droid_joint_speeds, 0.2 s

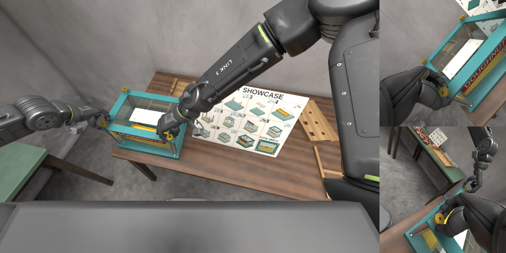R joints 120 3 -139 115 2 4 101, 360 74 210, -1 0 -100, -8 100 0, 17, tips 10 24 104, 21 54 106, 6 53 104, -8 33 53, -17 33 48. L joints 59 92 -77 126 67 -41 21, 414 332 205, -3 1 -100, -93 37 3, 17, tips 15 -24 104, 20 -54 105, 5 -55 105, -8 -34 54, -18 -33 49. Torso joints 793. Base. Head 0 58. Camera 121 1 668, 52 0 -85, 0 -100 0

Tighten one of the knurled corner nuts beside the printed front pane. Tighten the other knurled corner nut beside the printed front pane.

[0.11, -0.26, 0.18, 0.51, 1.33, -1.74, 0.75, 0.98, 0.005, -0.003, 0.003, 0.000, 0.000, 0.000, -0.005, -0.004, -0.001, 0.000, 0.001, -0.006, -0.001, 0.001, -0.008, 0.05, -0.30, 0.14, -0.73, 2.08, -0.63, -3.27, 0.97, -0.007, 0.008, 0.002, 0.000, 0.000, 0.000, 0.000, 0.000, 0.000, 0.000, 0.000, 0.000, 0.004, 0.000, -0.007, -0.004, 0.000, 0.000, 0.00, 0.00, 0.00]
